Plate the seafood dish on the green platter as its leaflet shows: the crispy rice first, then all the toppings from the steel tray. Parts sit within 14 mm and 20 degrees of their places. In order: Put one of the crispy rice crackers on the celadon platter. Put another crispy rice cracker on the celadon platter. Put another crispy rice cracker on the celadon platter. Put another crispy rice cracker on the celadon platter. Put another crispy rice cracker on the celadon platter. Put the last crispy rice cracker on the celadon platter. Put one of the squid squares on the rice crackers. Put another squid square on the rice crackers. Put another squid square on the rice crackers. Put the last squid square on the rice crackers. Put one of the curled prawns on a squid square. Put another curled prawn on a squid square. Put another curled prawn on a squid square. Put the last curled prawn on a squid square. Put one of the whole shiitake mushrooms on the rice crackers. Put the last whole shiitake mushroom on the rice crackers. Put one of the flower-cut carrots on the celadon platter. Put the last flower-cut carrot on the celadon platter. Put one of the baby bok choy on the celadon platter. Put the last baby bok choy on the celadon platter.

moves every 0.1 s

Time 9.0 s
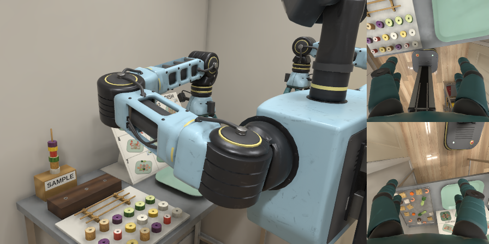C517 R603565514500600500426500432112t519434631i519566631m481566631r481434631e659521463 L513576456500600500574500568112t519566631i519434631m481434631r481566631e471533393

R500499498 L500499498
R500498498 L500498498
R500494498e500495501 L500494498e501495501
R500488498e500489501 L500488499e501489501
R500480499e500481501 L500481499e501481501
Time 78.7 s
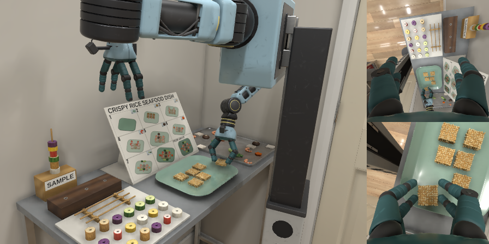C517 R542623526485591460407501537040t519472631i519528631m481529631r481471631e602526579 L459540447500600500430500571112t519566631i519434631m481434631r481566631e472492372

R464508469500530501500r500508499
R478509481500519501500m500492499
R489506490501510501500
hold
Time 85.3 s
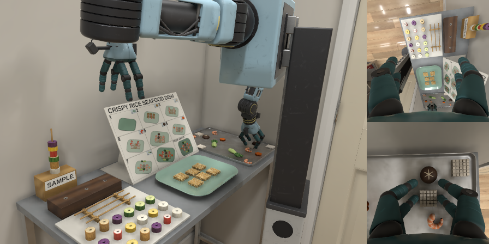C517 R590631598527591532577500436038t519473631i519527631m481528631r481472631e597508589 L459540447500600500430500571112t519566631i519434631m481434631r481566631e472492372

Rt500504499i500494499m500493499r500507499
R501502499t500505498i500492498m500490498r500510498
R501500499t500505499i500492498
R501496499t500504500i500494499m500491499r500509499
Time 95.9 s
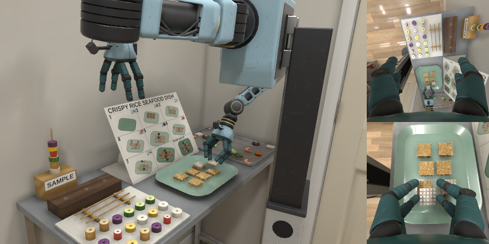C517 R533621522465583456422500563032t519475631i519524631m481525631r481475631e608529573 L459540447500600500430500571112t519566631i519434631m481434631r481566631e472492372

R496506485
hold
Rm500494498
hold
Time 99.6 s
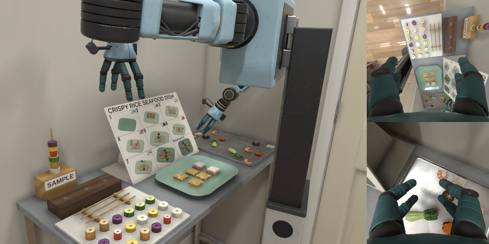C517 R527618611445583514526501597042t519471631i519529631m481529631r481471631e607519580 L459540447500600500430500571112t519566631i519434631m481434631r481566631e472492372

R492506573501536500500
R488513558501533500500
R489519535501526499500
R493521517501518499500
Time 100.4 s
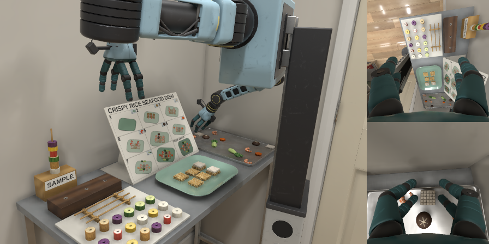C517 R523625635458583537566500575042t519471631i519529631m481529631r481471631e596540571 L459540447500600500430500571112t519566631i519434631m481434631r481566631e472492372

R500500499500501500500
R500500499
hold
R501500499
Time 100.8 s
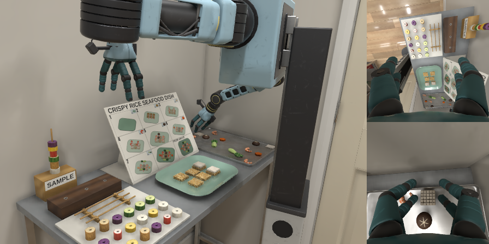C517 R523625635458583538567500574042t519471631i519529631m481529631r481471631e596541571 L459540447500600500430500571112t519566631i519434631m481434631r481566631e472492372

R500505499
R499510499
R499513499
R500513499t500505500i500495500m500495500r500505500
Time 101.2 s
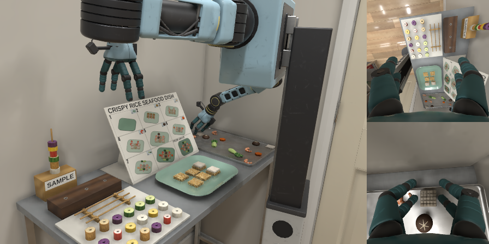C517 R522628635458583537567500575042t519471631i519529631m481529631r481471631e594542570 L459540447500600500430500571112t519566631i519434631m481434631r481566631e472492372

R500510499t500504499i500495499m500495499r500505499
R501507500500501501500t500504500i500496500m500496500r500504500
Rt500503499i500496499m500496499r500504499
R501502499t500505499i500493499m500492499r500508499
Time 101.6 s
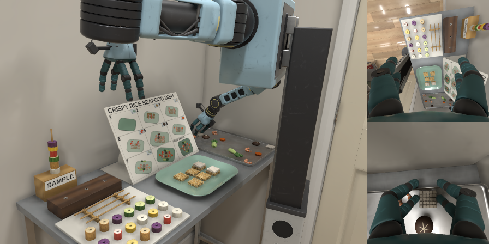C517 R522630635458582538567500574031t519476630i519524630m481525630r481474631e592543570 L459540447500600500430500571112t519566631i519434631m481434631r481566631e472492372

R501501499
R501499499t500498501i500502501m500499501r500501501
R501495499
R501490499
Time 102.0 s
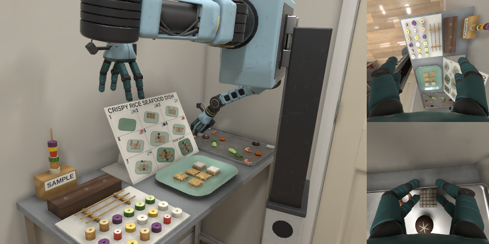C517 R522630635458583538567500574031t519476631i519523631m481526632r481474632e593543570 L459540447500600500430500571112t519566631i519434631m481434631r481566631e472492372

R500484500m500498500
R500481499r500502499e509490504
R501485499e507492504
R501492499m500497499
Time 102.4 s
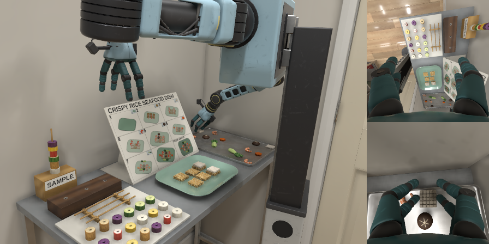C517 R522624635458583538567500574033t519475631i519524631m481526632r481474631e596541571 L459540447500600500430500571112t519566631i519434631m481434631r481566631e472492372

Rr500502499
hold
Rr500503499
R501498498500499500500
R503491492500497500500
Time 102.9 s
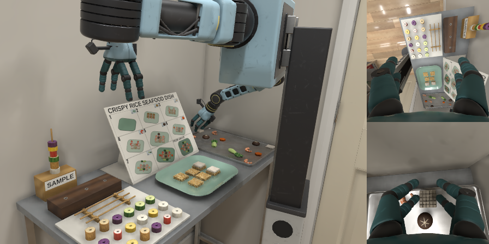C517 R522624635458583538567500574033t519475631i519524631m481525631r481474631e596540571 L459540447500600500430500571112t519566631i519434631m481434631r481566631e472492372

R505484481501494499500m500497499r500504500
R510484460501489499500
R514489439500483500500m500496499
R518495423500477500500
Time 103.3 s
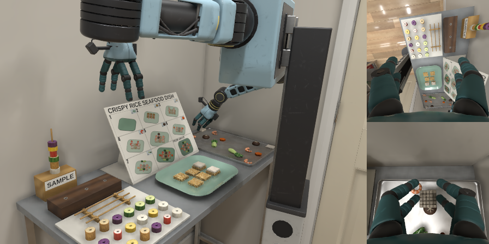C517 R524620627456583535561499579033t519475631i519524631m481525631r481475631e605536569 L459540447500600500430500571112t519566631i519434631m481434631r481566631e472492372

R519498415499472500500e537467493
R518499413499469500500e529464499
R515500412499468500500r500504499e521465504
R508501411499468501500
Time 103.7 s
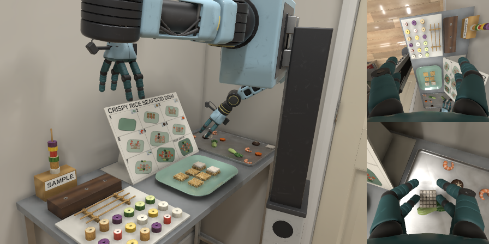C517 R532619595447583517529499596033t519475631i519524631m481525631r481475631e617525566 L459540447500600500430500571112t519566631i519434631m481434631r481566631e472492372

R500501411499468500500
R489500412499468500500m500495500
R480500414499467500500r500504499
R470500417498467500500
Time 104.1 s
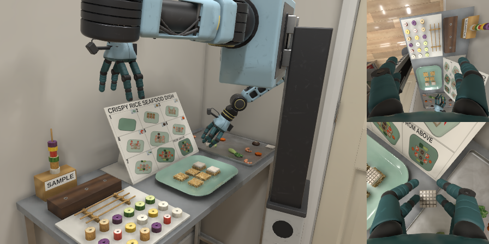C517 R530619565444583497492499600033t519475631i519524631m481525632r481475631e618524566 L459540447500600500430500571112t519566631i519434631m481434631r481566631e472492372

R464500419498467500500m500495499r500505499
R460499422499468500500
R459499422499467500500
R459499423499467500500
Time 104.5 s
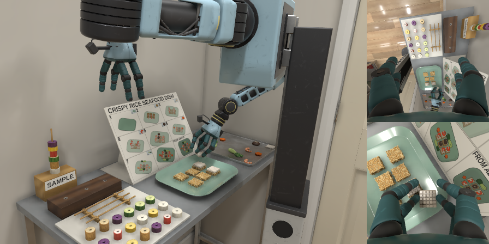C517 R518620538449583477457499590033t519475631i519524631m481525632r481475631e608534568 L459540447500600500430500571112t519566631i519434631m481434631r481566631e472492372

R459500424499467500500
R462501430499471500500m500495498
R466502438499474500500
R475505452499481500500
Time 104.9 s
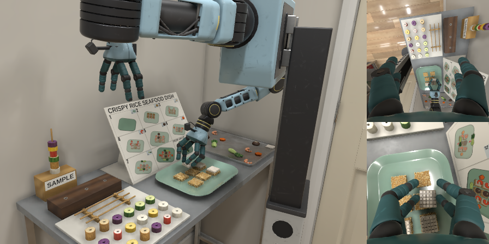C517 R505621513461583461429499570033t519475631i519524631m481525631r481475631e593548563 L459540447500600500430500571112t519566631i519434631m481434631r481566631e472492372

R483507467499487500500
R492506482499493500500
R497503492r500506498
hold
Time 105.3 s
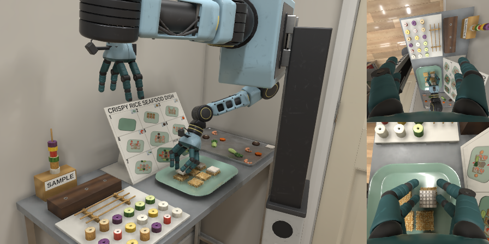C517 R501623504466583456421500562033t519475631i519524631m481525631r481475631e586553559 L459540447500600500430500571112t519566631i519434631m481434631r481566631e472492372

hold
hold
R500504500
R499508500500501501500t500494500i500506500m500501499r500499499
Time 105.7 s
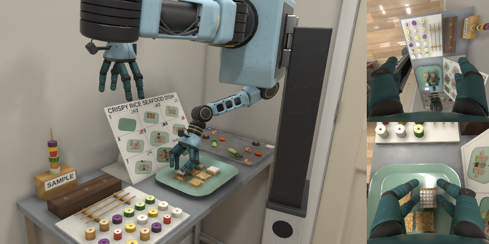C517 R501623504466583456421500561033t519475631i519524631m481525631r481476631e586553559 L459540447500600500430500571112t519566631i519434631m481434631r481566631e472492372

R500510500i500507500m500503499r500497499
R501508501t500495500m500504500r500496500
R501505501500501500500m500504500r500496500
Rr500496501
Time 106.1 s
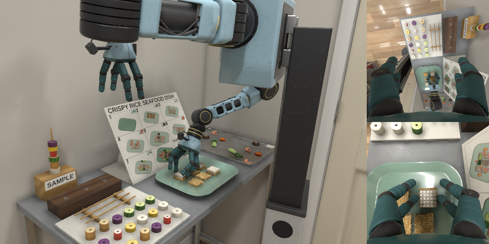C517 R501626504465583456422500562045t519470631i519531631m481529630r481472630e585553558 L459540447500600500430500571112t519566631i519434631m481434631r481566631e472492372

Rm500502501
hold
hold
R501494500
R502488501
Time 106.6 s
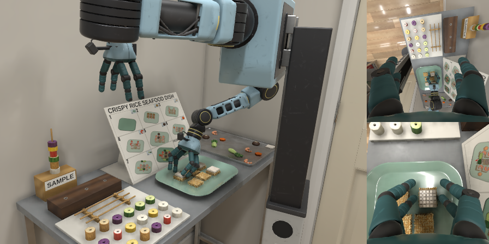C517 R500626504465583456422500563046t519469631i519531631m481531631r481469631e585553558 L459540447500600500430500571112t519566631i519434631m481434631r481566631e472492372

R510480508
R521477518500499500500
R539481532500495500500
R553489543500490500500
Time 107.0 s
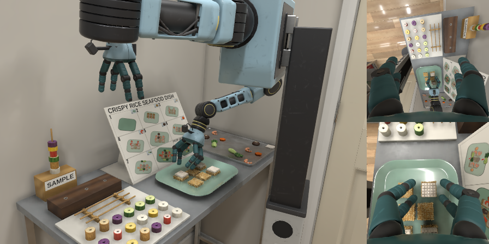C517 R506619509465583456421500562046t519469631i519531631m481531631r481469631e591548565 L459540447500600500430500571112t519566631i519434631m481434631r481566631e472492372

R562496550501483499500
R565499553502477499500
R566500554502472498500
R567501554503470498500
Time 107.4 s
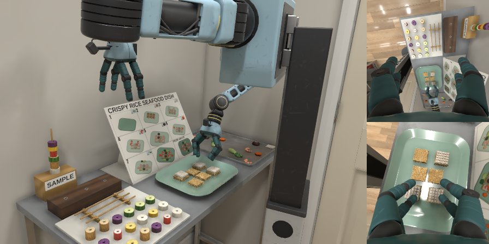C517 R524618525475584452411499545046t519469631i519531631m481531631r481469631e596528581 L459540447500600500430500571112t519566631i519434631m481434631r481566631e472492372

R567501554503468499500
R568501553503467499500
R568500554503467499500
R568500554503467499500
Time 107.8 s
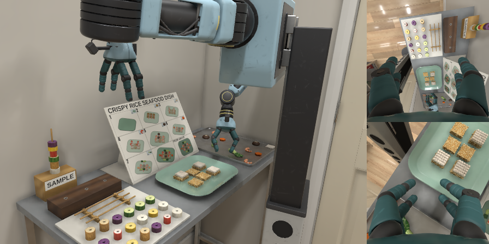C517 R549618546496586449400499505046t519469631i519531631m481531631r481469631e596511589 L459540447500600500430500571112t519566631i519434631m481434631r481566631e472492372

R568500555503467500500
R568500555503467500500
R568500555504467500500
R569500555504467500500
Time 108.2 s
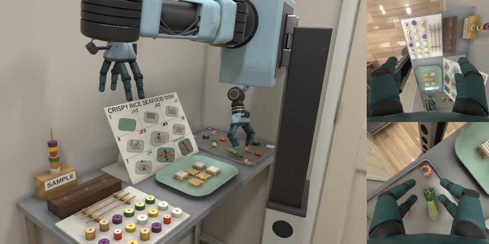C517 R572619565514588455405499468046t519469631i519531631m481531631r481469631e595500591 L459540447500600500430500571112t519566631i519434631m481434631r481566631e472492372

R568501555504467501500
R567503555503468501500
R561508550503470501500
R553513543503474501500
